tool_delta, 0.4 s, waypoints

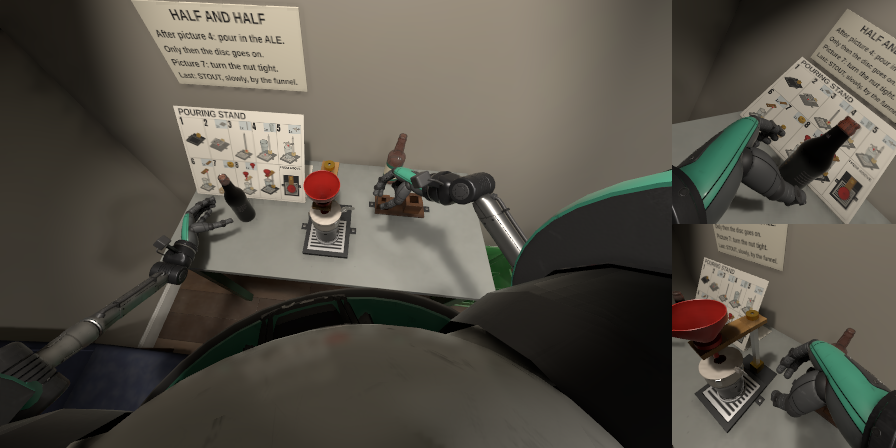R 122 483 346, -48 88 -5, -20 -5 98, 26, tips 15 27 124, 24 68 126, 6 68 125, -10 41 66, -22 39 59. L -368 600 382, 69 25 68, 69 5 -72, 88, tips 15 5 125, 21 -98 126, 4 -99 126, -12 -99 122, -28 -97 106. Base. Head -14 60. Camera 704, 0 87 49, 100 0 0

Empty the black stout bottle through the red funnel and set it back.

R549506531490523526498t500500500i500498499m500499501r500500500l500500500 L500500500500500500499t501501500m500500499r500500500l500498500 B500500500 E500499
